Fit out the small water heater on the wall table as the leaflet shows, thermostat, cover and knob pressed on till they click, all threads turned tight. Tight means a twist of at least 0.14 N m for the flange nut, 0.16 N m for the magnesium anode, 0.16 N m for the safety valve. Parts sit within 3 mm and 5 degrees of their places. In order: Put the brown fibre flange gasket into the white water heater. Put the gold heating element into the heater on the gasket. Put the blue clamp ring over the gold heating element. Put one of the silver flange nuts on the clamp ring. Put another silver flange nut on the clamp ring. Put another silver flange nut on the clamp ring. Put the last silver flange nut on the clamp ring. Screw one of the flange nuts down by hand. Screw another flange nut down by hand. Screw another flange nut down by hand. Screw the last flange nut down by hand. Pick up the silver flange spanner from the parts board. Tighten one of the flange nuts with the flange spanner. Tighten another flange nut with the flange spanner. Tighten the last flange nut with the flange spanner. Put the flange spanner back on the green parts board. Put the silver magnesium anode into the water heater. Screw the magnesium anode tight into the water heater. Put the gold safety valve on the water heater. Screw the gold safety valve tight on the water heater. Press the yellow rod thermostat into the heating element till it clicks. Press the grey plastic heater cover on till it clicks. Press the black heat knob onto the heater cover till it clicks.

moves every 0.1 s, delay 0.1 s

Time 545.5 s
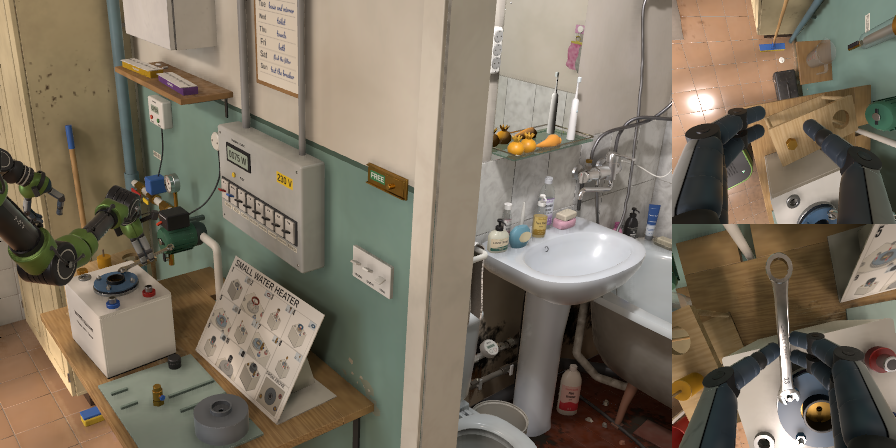C523 R364737736524596517549503413009t500488644i512513646m488513646e339688626 L283720772510594533591478535041t500530646i512472646m488471647e248702667

R505499484500526500500
R504499483500526500500
R502499484500525500500
R501499488500518500500
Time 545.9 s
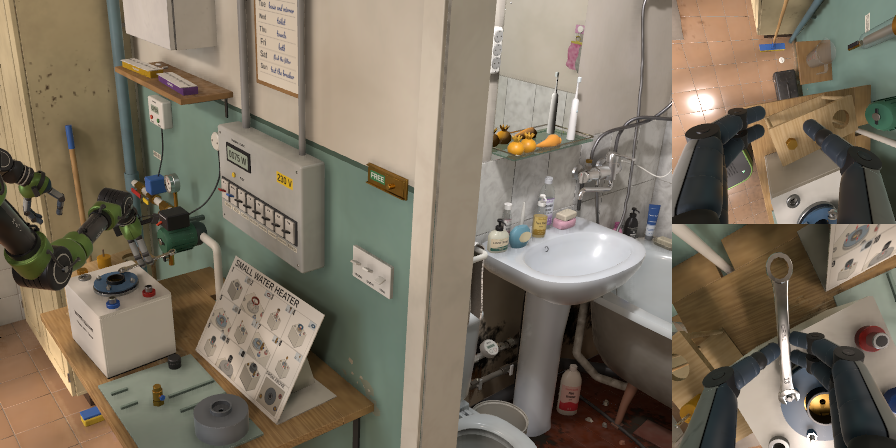C523 R365737731527596510524503403009t500488644i512513646m488513646e337689623 L283720772510594533591478535041t500530646i512472646m488471647e248702667

hold
hold
R500499497
R500499497500501499500
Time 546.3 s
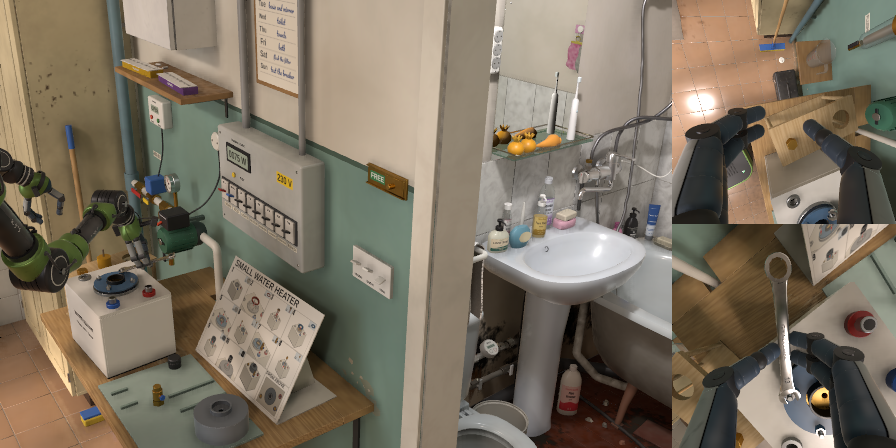C523 R366737729528596506508503400009t500488644i512513646m488513646e336690622 L283720772510594533591478535041t500530646i512472646m488471647e248702667

hold
hold
hold
hold
